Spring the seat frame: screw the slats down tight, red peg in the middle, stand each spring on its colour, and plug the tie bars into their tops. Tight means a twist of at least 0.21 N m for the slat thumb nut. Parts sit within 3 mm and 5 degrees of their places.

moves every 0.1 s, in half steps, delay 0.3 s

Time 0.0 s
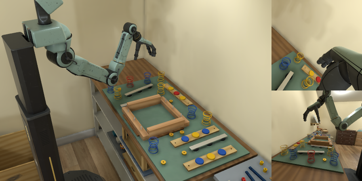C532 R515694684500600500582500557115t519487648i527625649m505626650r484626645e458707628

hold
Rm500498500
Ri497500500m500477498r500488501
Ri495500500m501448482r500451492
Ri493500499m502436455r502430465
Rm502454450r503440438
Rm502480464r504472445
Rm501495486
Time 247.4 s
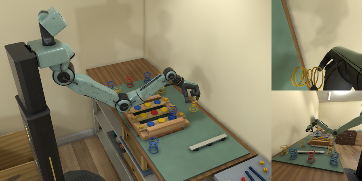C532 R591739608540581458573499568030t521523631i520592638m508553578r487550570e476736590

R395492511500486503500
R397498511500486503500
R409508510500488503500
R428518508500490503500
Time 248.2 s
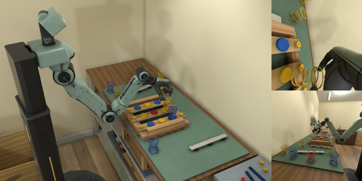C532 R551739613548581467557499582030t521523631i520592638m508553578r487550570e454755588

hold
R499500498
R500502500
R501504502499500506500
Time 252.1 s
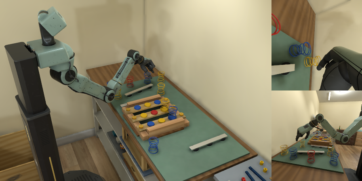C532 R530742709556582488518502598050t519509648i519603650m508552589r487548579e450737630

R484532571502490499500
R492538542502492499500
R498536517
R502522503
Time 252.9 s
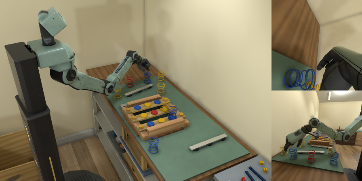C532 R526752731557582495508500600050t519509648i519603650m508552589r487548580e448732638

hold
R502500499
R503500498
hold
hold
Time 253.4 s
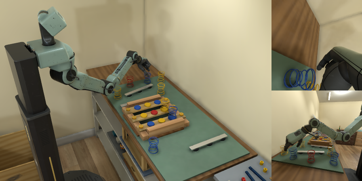C532 R526752731557582495508500600050t519509648i519603650m508552589r487548579e448732638

hold
R499514498t500504497i500498499
R499528498t500507492i500496497
R499528498i500495494
R500518500i500495492
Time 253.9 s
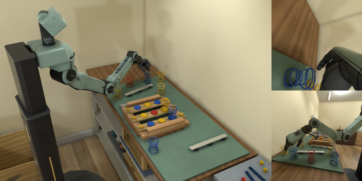C532 R526752731557582495508500600050t519509648i519603650m508552589r487548579e448732637

R500510500t501504493i500496492
R500504500t502506490i501496492
Rt502505490i502496492
Rt500503495
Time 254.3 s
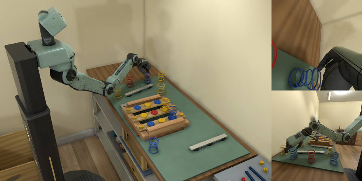C532 R526757731557582495508500600039t520516640i520596643m508552589r487548580e447734636

Rt499501502i500499502r500500499
Rt499502503i499497504m500500496r500500496
hold
Rt501504498i501496498m500500496r500500496
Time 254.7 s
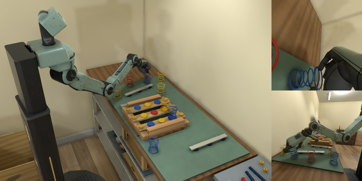C532 R526758731557582495508500600032t522521631i521593634m508552589r487548579e447734636

Rm500500496r500500497
Rm500500496r500500497
R498502501i500497499m500500496r500501497
Rm500500496r500501497
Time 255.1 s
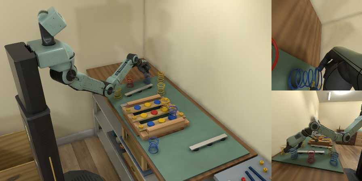C532 R526758731557582495508500600031t521522633i521592637m508553585r487549575e447734636

hold
Rt500503500m500501498r500501498
hold
hold
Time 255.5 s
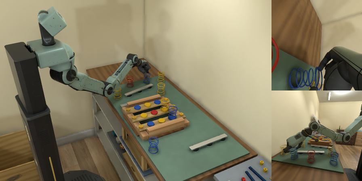C532 R526758731557582495508500600031t522522632i521592636m508553579r487550571e447734636

R500482497
R502462496
R503438488
R505424471
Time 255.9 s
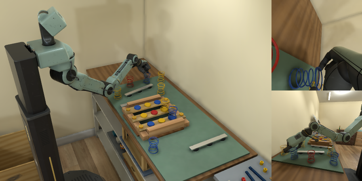C532 R526758731557582495508500600032t521522632i521592636m508554578r487550570e447734636

R510428444
R513442419
R516462404
R520478398
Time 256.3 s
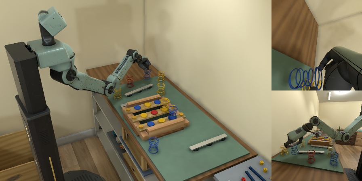C532 R527744726558582496508500600032t521522632i521592636m508554578r487550570e450733635

R520490396
R519494394
R519498394
R519500394
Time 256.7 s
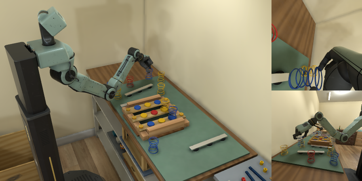C532 R530736705558582496508499600032t521522632i521592636m508554578r487550570e453739625

R521500393
R521498393
R518498393
R518498393
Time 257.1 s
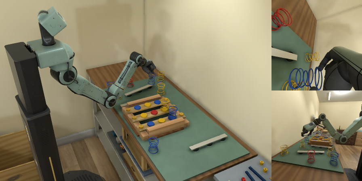C532 R534736682558582496508500600032t521522632i521592636m508554578r487550570e455746613

R519502394
R520504396
R517514408
R514524426
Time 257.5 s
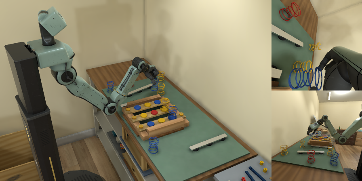C532 R538735659558581496508500600032t521522632i521592636m508554578r487550570e457750601

R507534454
R502534480
R501522494
R500506500
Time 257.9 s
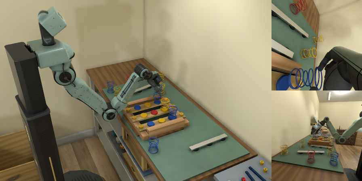C532 R542739640558582496508500600032t521522632i521592636m508554578r487550570e456753591

hold
hold
hold
hold
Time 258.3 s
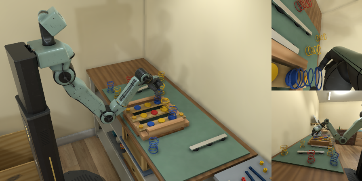C532 R542743639557582495508500600032t521522632i521592636m508554578r487550570e454754591

hold
R500498500
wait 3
R498500497506500498500
R495500494512500496500
R493498491514500495500
R494498492511500494500
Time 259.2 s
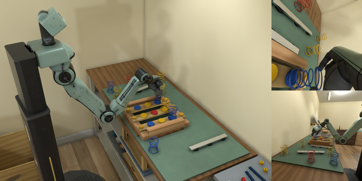C532 R542743639558581497508498600032t521522632i521592636m508554578r487550570e453755590

R496504495
R499508498502500499500
R500512500
R500514500
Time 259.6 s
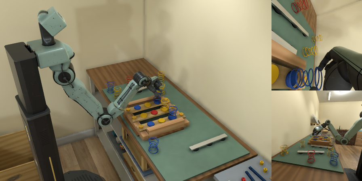C532 R541743638561579503508491599032t521522632i521592636m508554578r487550570e450758587

R500512500
R500510500
R500506500
hold
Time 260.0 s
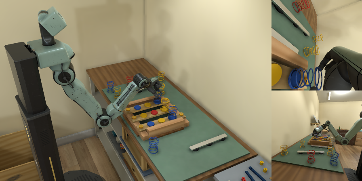C532 R541746638561579503508491599032t521522632i521592636m508554578r487550570e448759586

hold
Rt500501500i500498500
Rt499500500i500499500
Rt500499501i500501501
R500498500t499499502i499501502
R500482500t498500502i499501503
R501460502t499500503i499501504
R501436507t498495509i499504508m500500501r500500501
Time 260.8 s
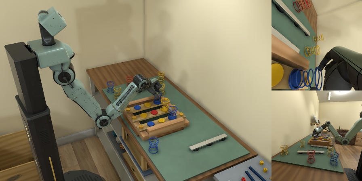C532 R541747638561579503508491599033t521521633i521593637m508554578r487550570e447759586

R501420514t500491513i500508510m500499505r500499505
R505422539t498491511m500499508r500499507
R509436564498500501500t500495505i500504503m500499508r500499506
R512460587t501497502m500500506r500499505
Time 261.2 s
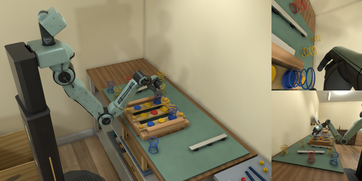C532 R541736639561579503508490599039t519518640i519597645m508553579r487550570e455754590

R513482601497500500500
R514502606496500501500i500501500
R515514605t500499500m500500501r500500501
R515522605500498500500
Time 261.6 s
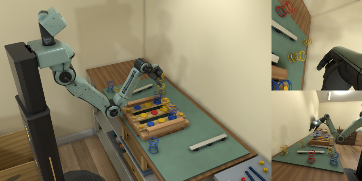C532 R543724654560580502508492599048t519510649i519603650m508552588r487549578e463745602

R514526603500498500500
R513528601497500500500
R514530603
R514530603499500498500
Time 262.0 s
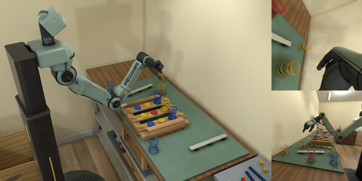C532 R547727677559581500508494600050t520509649i519604650m508552589r487548579e463739614

R514530603498498501500
R514528600
R513528596500500500500
R511528585499500498500
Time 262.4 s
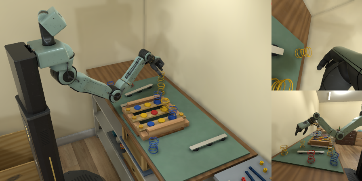C532 R550734700558581497509497600050t520509649i519604650m508552589r487548579e463730626

R509524574
R510522565500498500500
R508524557
R507528545
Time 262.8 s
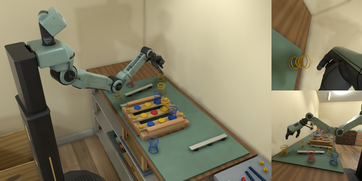C532 R552739720557582495509500600050t520509649i519604650m508552589r487548579e464718636

R506532541
R506532534
R505536519500500500500
R503534508
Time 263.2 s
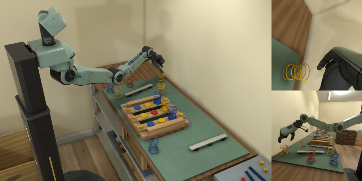C532 R554745732557582495508500600050t520509649i519604650m508552589r487548579e466707642

R501520502
hold
hold
hold
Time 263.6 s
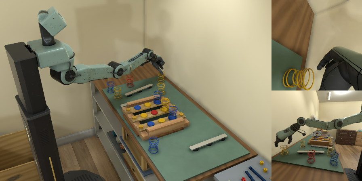C532 R554752736557582495508500600050t520509649i519604650m508552589r487548579e466702644

hold
R502502499
hold
R503500500
hold
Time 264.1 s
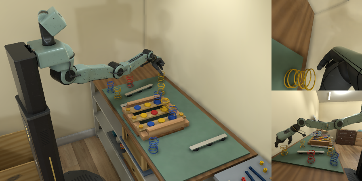C532 R555752736557582495508500600050t520509649i519604650m508552589r487548579e466702644

hold
hold
hold
R499498498e499514498
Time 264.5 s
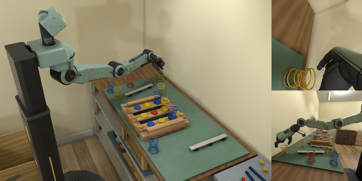C532 R555752736557582495508500600050t520509649i519604650m508552589r487548579e467701644

Re499524498
Re500526500
Re501526502
Re501524502
R500500500e501520502
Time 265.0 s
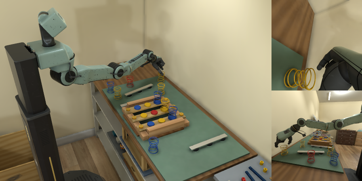C532 R555752736557582495508500600050t520509649i519604650m508552589r487548579e467705644

Re501514502
hold
hold
hold
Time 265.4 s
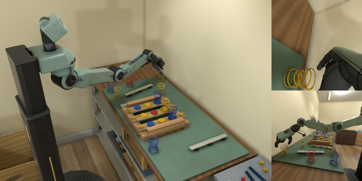C532 R555752736557582495508500600050t520509649i519604650m508552589r487548579e467710644

hold
R500516500t500501499i500498500
R500530500t500505495i500494494
R500530500t500507492i500493493
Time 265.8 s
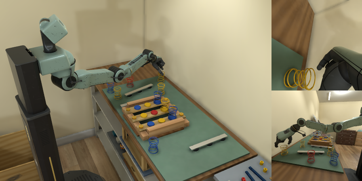C532 R555752736557582495508500600050t520509649i519604650m508552589r487548579e467710644

R500518500t500505493i500495492
R500510500t500502495i501496492
Rt501504492i501496492
Rt502505490i502496492
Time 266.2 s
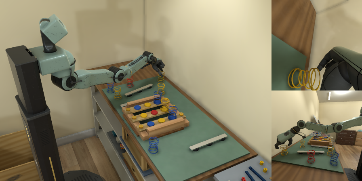C532 R555757736557582495508500600040t520515643i519596644m508552589r487548579e467711644

Rt501505490i501496493
Rt499501501i500500501
Rt499501504i500498502m500500498r500500498
Rt499502504i500497502m500500496r500500496
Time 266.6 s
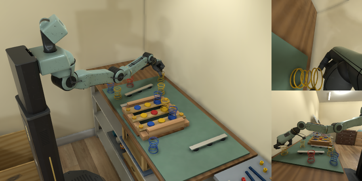C532 R555758736557582495508500600033t522520633i521592633m508552589r487548579e467711644

Rt501504499i501495498
Rm500500496r500500496
Rt500504498m500500496r500500497
Ri500498499m500500496r500500497
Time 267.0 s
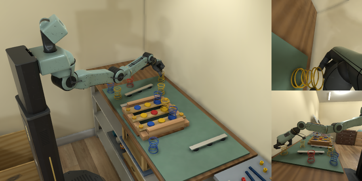C532 R555758736557582495508500600032t520520635i521591635m508552586r487548577e467711644

R499498498m500500496r500501497
Rm500500496r500501497
hold
Rt501503499i501496499m500501498r500501498
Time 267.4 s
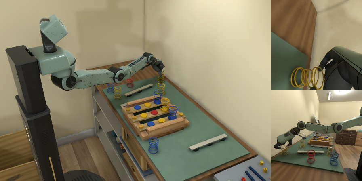C532 R555758736557582495508500600031t521521634i521590633m508552582r487549573e467711644

hold
R499490498
R499472498
R497458490
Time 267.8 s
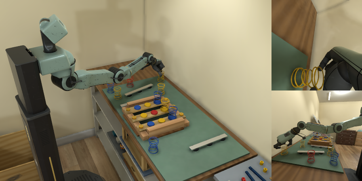C532 R555758736557582495508500600031t521521633i522590633m508553578r487550570e466711644

R492454473
R488456461
R487456454
R484462444
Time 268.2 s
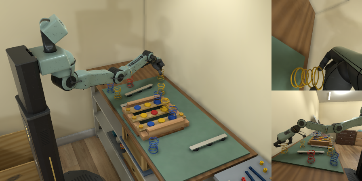C532 R554751734557582496508500600032t521521633i522590633m508553578r487550569e466715642

R481468436
R479470428
R476470417
R475470408
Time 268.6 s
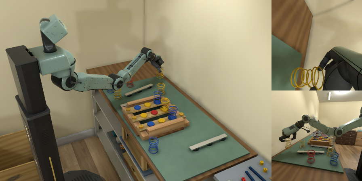C532 R551742723557582496508499600032t521521633i522590633m508553578r487550569e464727637

R472468402
R471466401
R471466401
R471466401
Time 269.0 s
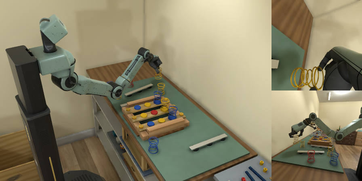C532 R545735705558582496508499600032t521521633i522590633m508553578r487550569e463738628

R472466398
R471466401
R473468407
R477472414
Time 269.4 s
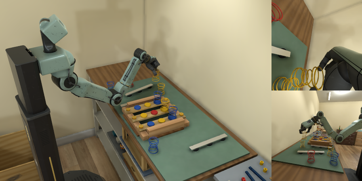C532 R538728683558582497508499600032t521521633i522590633m508553578r487550569e464744619

R480476425
R486482445
R493492475
R498498494
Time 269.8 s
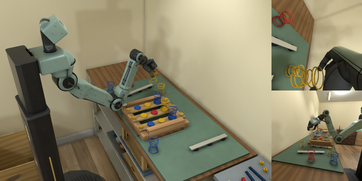C532 R533721663558582496508499600032t521521633i522590633m508553578r487550569e467747611

hold
hold
R500500500
hold
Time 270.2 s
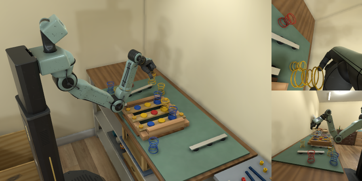C532 R531719658557582496508500600032t521521633i522590633m508553578r487550569e467746610

Re493498498
Re491496495
R500500500e487494493
Re485494491
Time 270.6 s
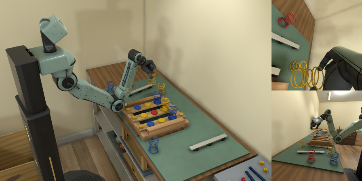C532 R531719658557582495508500600032t521521633i522590633m508553578r487550569e467746610

R500502500e483492491
Re481490489
Re477488487
Re476486486
